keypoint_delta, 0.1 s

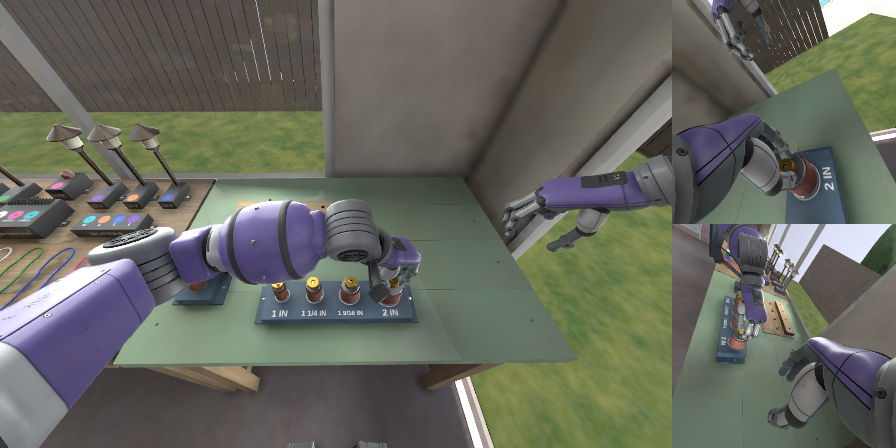R 347 308 248, 0 100 0, -82 0 57, 50, tips 14 15 124, 23 79 125, 7 79 125, -10 40 66. L 120 431 229, 0 100 0, -91 0 -42, 16, tips 17 -31 124, 24 -62 125, 6 -62 124, -10 -42 56. Base. Head 0 48. Camera 526, 0 74 67, 100 0 0

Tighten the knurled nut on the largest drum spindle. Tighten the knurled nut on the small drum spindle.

R500500500497501503504501498t500500500i500500500m500500500r500500500 L501500500514499508487499493t499478492i498510497m500508497r500501501 B500500500
